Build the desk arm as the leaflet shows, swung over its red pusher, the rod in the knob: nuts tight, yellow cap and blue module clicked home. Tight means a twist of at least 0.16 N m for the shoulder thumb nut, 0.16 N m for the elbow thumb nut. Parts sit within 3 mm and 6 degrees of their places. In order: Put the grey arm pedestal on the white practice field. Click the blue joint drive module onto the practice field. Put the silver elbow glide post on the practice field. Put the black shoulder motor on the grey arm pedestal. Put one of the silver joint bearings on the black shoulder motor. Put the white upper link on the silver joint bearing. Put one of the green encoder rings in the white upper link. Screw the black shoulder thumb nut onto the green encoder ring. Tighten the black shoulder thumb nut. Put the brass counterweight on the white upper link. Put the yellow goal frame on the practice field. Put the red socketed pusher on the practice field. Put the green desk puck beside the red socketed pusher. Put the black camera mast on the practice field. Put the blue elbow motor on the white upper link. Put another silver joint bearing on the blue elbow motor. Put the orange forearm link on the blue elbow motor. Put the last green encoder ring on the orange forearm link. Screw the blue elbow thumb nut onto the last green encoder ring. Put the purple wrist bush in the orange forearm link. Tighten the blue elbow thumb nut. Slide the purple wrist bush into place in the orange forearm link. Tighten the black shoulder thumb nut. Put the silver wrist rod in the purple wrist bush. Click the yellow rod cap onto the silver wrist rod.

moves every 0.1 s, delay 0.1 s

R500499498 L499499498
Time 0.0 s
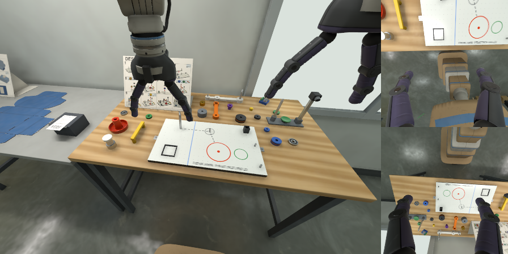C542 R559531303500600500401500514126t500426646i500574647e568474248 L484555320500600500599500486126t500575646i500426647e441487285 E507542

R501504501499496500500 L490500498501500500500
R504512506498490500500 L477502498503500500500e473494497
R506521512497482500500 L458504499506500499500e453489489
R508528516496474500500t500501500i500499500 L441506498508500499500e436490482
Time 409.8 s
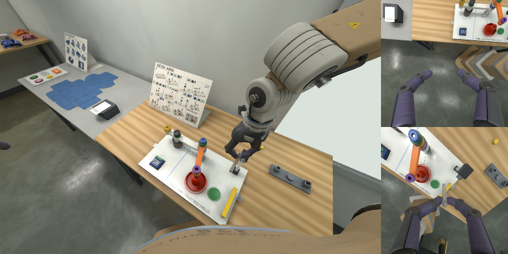C549 R538597303501600500600499504005t500489645i500511646e586504306 L397559292514595526589500454050t500534646i500467647e369503224 E487549

R448494506e451497500
R464496506
R482497504
R495499501
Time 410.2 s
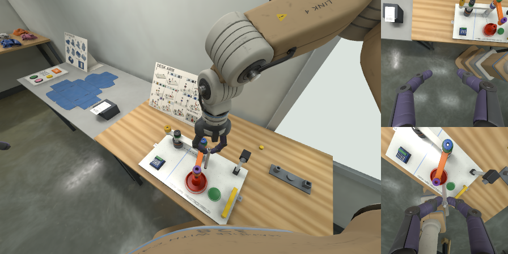C549 R516595306501600499600499504005t500489645i500511646e566503307 L397559292514595526589500454050t500534646i500467647e370503224 E487549

hold
hold
hold
hold
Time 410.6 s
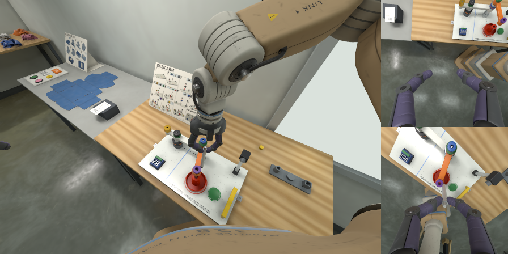C549 R514595306500600500600500504005t500489645i500511646e564503307 L397559292514595527588500453050t500534646i500467647e369503224 E487549

hold
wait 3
R502499499
R503499499
hold
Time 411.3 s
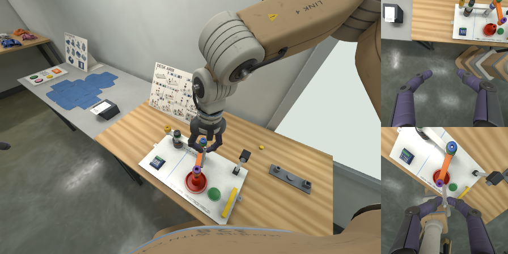C549 R514595306500600500600500504005t500489645i500511646e564503307 L397559292514595526589500453050t500534646i500467647e369503224 E487549

hold
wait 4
R494500498501500499500
R487502498
R487506498501500499500
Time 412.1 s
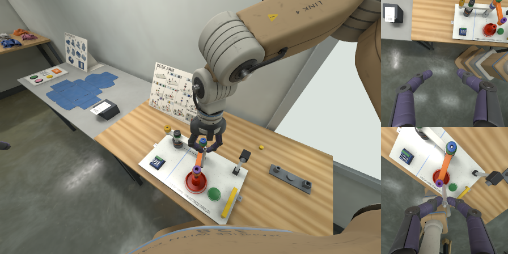C549 R513595306501600500600499504005t500489645i500511646e563503307 L397559292514595526589500453050t500534646i500467647e369503224 E487549

R492509499
R497510499
R500510499500500500500
R502514499
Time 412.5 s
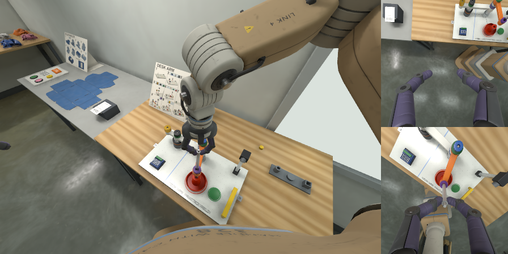C549 R509599306502600501600498504005t500489645i500511646e558506307 L397559292514595527589500454050t500534646i500467647e370503224 E487549

R502519499
R502522499
R501523499
R502522499
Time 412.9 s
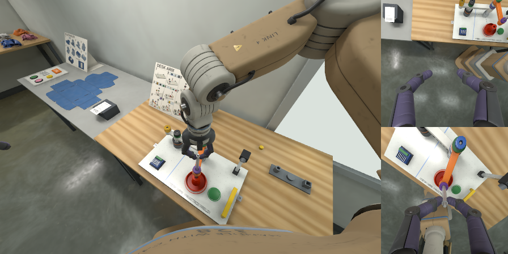C549 R509607306502600500600498504005t500489645i500511646e555511309 L397559292514595527589500453050t500534646i500467647e370503224 E487549

R502521499
R502516499
R501511498
R501509498
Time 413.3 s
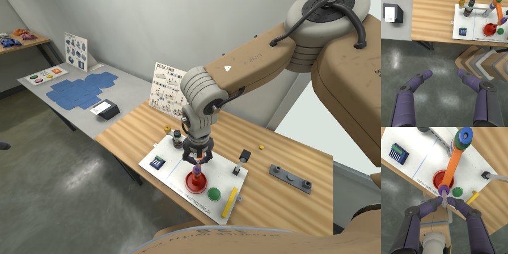C549 R509616306502600500600498504005t500489645i500511646e554517311 L397559292514595526589500453050t500534646i500467647e370503224 E487549

R502509499
R502509499
R501508499
R501507499
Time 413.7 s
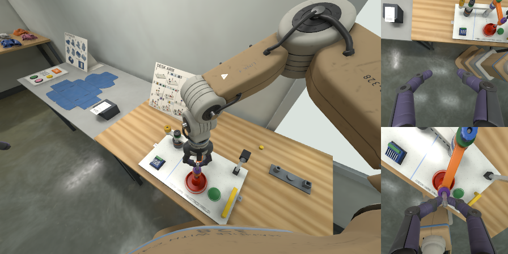C549 R509621306502600500600498504005t500489645i500511646e552521312 L397559292514595527589500453050t500534646i500467647e370503224 E487549

R501506500
R502503499
hold
hold
